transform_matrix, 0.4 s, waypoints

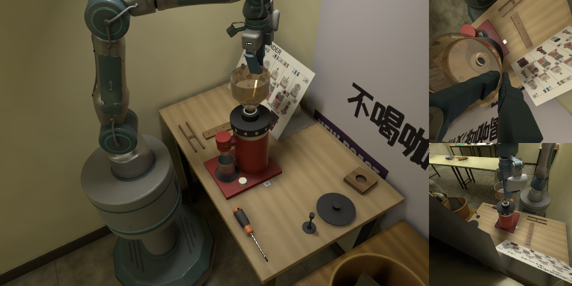R 498 -92 392, 0 0 -100, 70 72 0, 3. Base. Camera 157 -874 980, 15 67 -73, 94 -32 -10
matrix: -0.716 0.698 0.004 0.498 0.698 0.716 0.000 -0.092 -0.003 0.003 -1.000 0.392; gripper: 0.003
base: 0.000 0.000 0.000

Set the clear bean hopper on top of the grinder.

matrix: -0.718 0.696 0.001 0.497 0.696 0.718 0.000 -0.092 -0.001 0.001 -1.000 0.389; gripper: 0.000
